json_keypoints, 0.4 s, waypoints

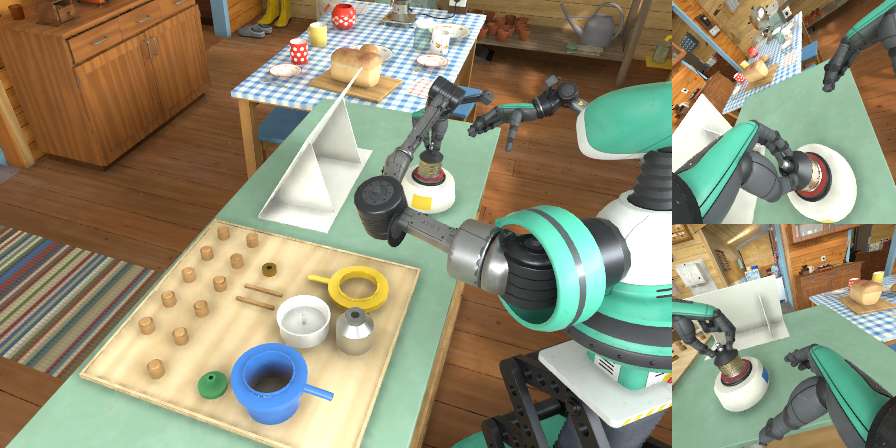R 650 -106 139, -28 71 -65, 92 39 4, 96, tips 15 -12 123, 21 106 124, 4 106 125, -13 107 122, -28 104 102. L 635 79 163, 0 -2 -100, -97 24 0, 24, tips 16 -25 124, 23 -63 126, 6 -64 126, -10 -43 56, -22 -42 51. Base. Camera -385 715 858, 73 -27 -63, -35 -94 0
{"right": {"points": [682.9, -190.5, 217.5, 596.5, -128.2, 137.4, 703.2, -82.9, 141.6], "thumb": [15.0, -12.0, 123.1], "index": [21.1, 105.7, 124.2], "middle": [4.0, 106.2, 125.3], "ring": [-12.5, 106.7, 121.6], "little": [-28.1, 104.4, 102.2]}, "left": {"points": [635.1, 81.1, 282.8, 613.8, 84.5, 162.8, 656.1, 74.1, 162.9], "thumb": [15.7, -24.6, 124.5], "index": [23.5, -62.8, 125.7], "middle": [5.6, -63.5, 125.7], "ring": [-10.0, -42.9, 56.2], "little": [-21.7, -41.8, 51.2]}, "base": [0.0, 0.0, 0.000]}

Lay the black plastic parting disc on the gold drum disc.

{"right": {"points": [682.8, -190.5, 217.6, 596.4, -128.1, 137.5, 703.1, -82.9, 141.6], "thumb": [14.9, -11.9, 123.1]}, "left": {"points": [634.6, 81.4, 279.7, 620.8, 82.9, 159.7, 648.1, 76.2, 159.8], "thumb": [16.6, -34.6, 122.5], "index": [22.5, -56.7, 123.7], "middle": [5.7, -58.4, 123.7], "ring": [-10.1, -42.8, 56.0], "little": [-21.1, -41.0, 51.9]}, "base": [0.0, 0.1, 0.000]}
